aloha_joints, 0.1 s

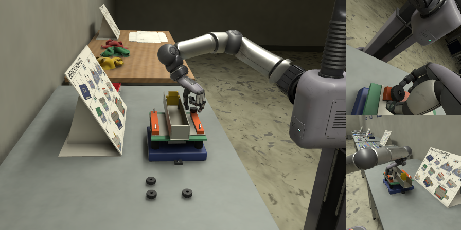R joints 124 49 57 91 -35 -100 -113, 412 -174 111, 0 0 -100, -85 52 0, 20, tips 13 16 105, 13 61 105, 6 37 62, -8 34 55. Torso joints 635. Base. Camera 617 876 522, -12 -92 -38, -99 11 4
[2.162, 0.863, 1.002, 1.591, -0.611, -1.739, -1.966, 0.25, 0.013, 0.016, 0.105, 0.013, 0.061, 0.105, 0.006, 0.037, 0.062, -0.008, 0.034, 0.055, 0.635, 0.000, 0.000, 0.000]

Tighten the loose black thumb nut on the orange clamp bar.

[2.163, 0.868, 1.000, 1.595, -0.608, -1.729, -1.954, 0.22, 0.013, 0.019, 0.105, 0.013, 0.060, 0.106, 0.006, 0.037, 0.062, -0.008, 0.034, 0.055, 0.635, 0.000, 0.000, 0.000]
